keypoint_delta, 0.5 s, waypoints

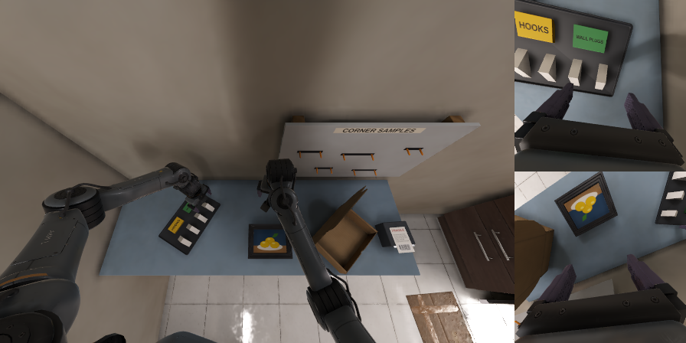R 63 669 233, 0 100 0, -96 0 26, 94. L -275 894 286, 0 100 0, 48 0 88, 94. Base. Head 15 63. Camera 1008, 0 89 45, 100 0 0

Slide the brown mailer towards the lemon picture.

R557541525554453610560519510 L500500500 B500500500 E501500
